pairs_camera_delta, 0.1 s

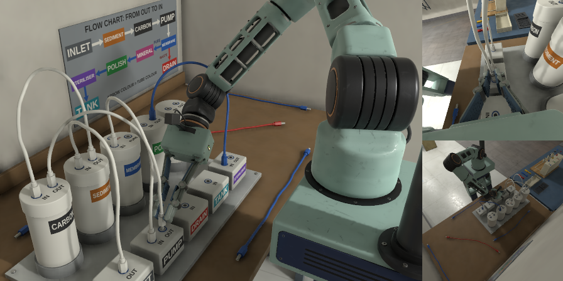R -94 140 845, -29 88 -36, -94 -21 26, 14. Base. Camera 626, 1 -88 -48

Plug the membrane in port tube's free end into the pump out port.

position x=+0 y=+6 z=+3 rotation rx=+0.1 ry=+0.1 rz=+0.0 grip=-14 | base forward=+0 left=+0 turn_left=+0.0
